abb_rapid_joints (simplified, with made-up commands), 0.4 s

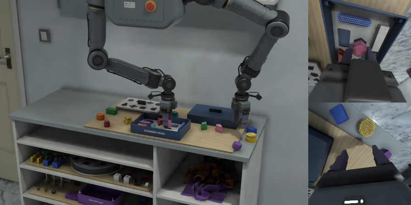R joints 42 63 -105 94 -31 -23 -21, 254 -391 88, 0 0 -100, -74 -67 0, 74. L joints -5 7 -62 83 4 -74 -32, 184 -35 64, 0 0 -100, -100 0 0, 40. Torso joints 750. Base. Camera -1766 -760 928, 87 36 -34, 38 -92 1
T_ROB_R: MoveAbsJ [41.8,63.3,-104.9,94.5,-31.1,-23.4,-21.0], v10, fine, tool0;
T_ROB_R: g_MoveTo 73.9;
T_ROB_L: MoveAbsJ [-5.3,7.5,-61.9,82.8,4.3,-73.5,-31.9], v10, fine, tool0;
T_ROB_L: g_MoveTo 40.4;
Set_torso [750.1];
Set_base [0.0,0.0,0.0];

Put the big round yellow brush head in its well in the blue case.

T_ROB_R: MoveAbsJ [40.8,63.5,-105.2,84.0,-28.0,-14.4,-29.7], v200, fine, tool0;
T_ROB_L: MoveAbsJ [-5.3,7.1,-61.8,81.2,4.1,-72.1,-31.9], v20, fine, tool0;
T_ROB_L: g_MoveTo 30.6;
